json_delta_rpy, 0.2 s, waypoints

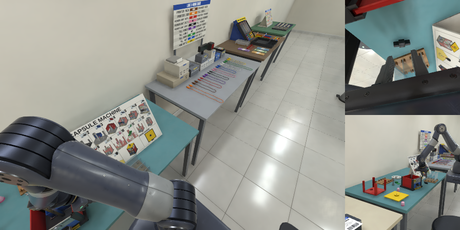R 386 162 856, -7 -43 -90, 99 -16 0, 37. Base. Camera -5 93 1560, 47 -54 -70, -75 -66 0

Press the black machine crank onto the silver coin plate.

{"arm": {"position": {"x": -2.2, "y": -32.4, "z": -24.3}, "rotation": {"roll": -6.4, "pitch": 1.2, "yaw": 0.4}, "grip": 0.67}, "base": {"forward": 0.0, "left": -0.1, "turn_left": 0.0}}
